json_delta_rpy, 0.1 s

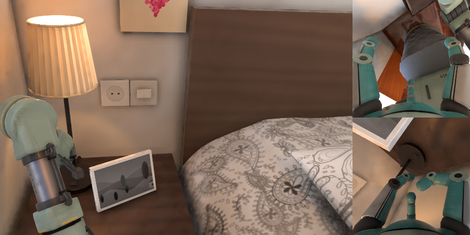R 619 -137 111, 59 -7 -81, -15 97 -20, 10, tips 0 0 147, 17 10 108, -17 10 108. L 313 19 363, 0 0 -100, 0 -100 0, 142, tips 0 82 147, 71 -41 147, -71 -41 147. Camera -26 -278 563, 87 -18 -46, -17 -98 5

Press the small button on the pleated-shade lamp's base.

{"right": {"position": {"x": -6.7, "y": -3.4, "z": 10.9}, "rotation": {"roll": 0.5, "pitch": -1.6, "yaw": 1.6}}}
